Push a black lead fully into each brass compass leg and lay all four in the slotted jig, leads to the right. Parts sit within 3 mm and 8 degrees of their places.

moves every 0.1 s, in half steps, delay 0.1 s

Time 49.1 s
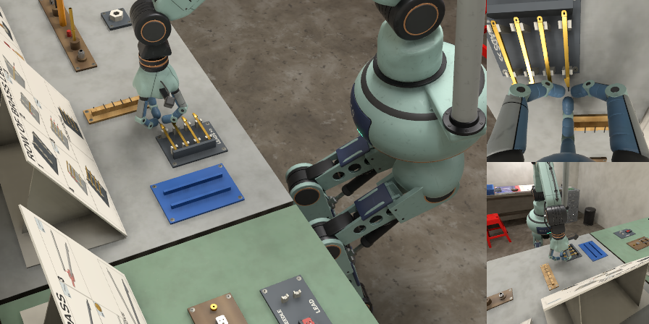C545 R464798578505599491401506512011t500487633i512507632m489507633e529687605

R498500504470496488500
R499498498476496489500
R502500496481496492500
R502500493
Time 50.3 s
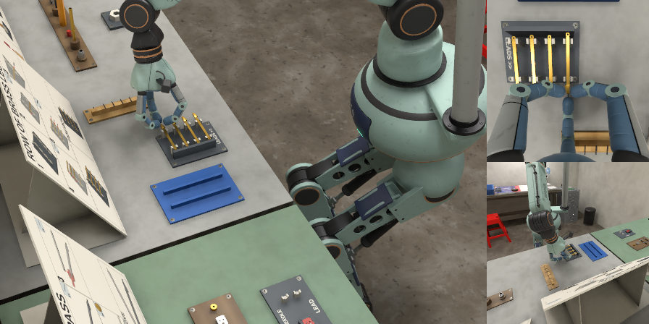C545 R465798575516593466402518505012t500487633i512507632m487508633e525690610

hold
Rm503498499
hold
Rm503497499
Rm504497499
R502502499m504497498
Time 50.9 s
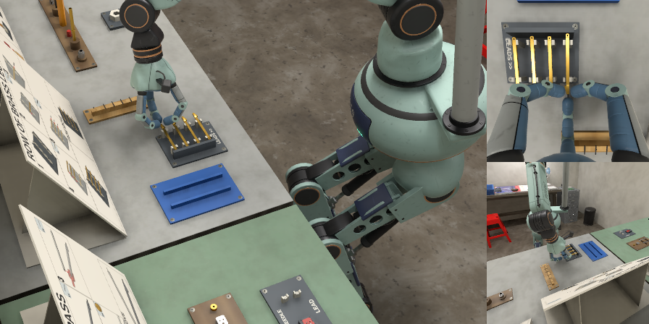C545 R465798575516593466402518505012t500487633i512507632m487508633e526690610

R500502503m505497498
R496502508
R495502509
R494500512
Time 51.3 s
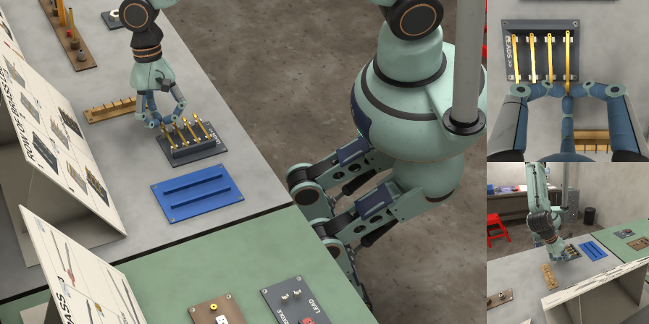C545 R465798576516593466402518505009t500487633i512507632m490505632e525690610

R495496509m499501500
R492492509m498502501
R482488520
R471486534m498501501
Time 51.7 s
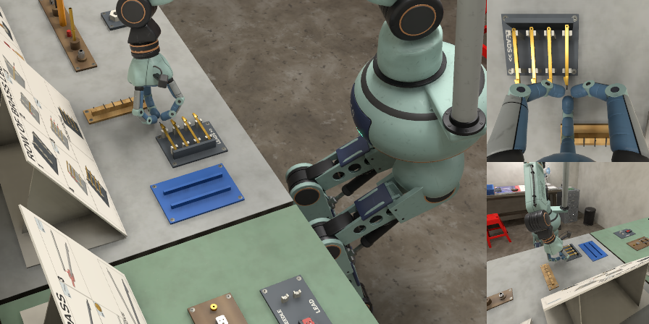C545 R463797579516593466402518505010t500487633i512507632m490506632e525691611

R456486551
R445490563
R444496564
R450504559
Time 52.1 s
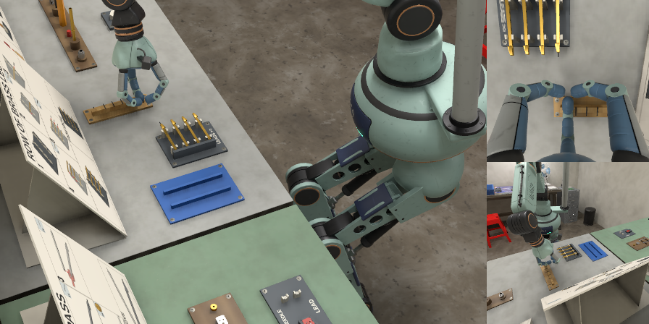C545 R453794590516593466402518505011t500487633i512507632m489507633e521695616

R463510543
R476514527500500500500
R487512513
R495510504
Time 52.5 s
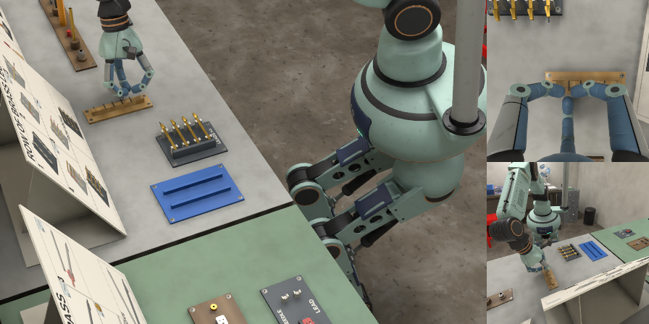C545 R446796599516593466402519505011t500487633i512507632m489507633e516703621

hold
hold
R500500500
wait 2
R500504500
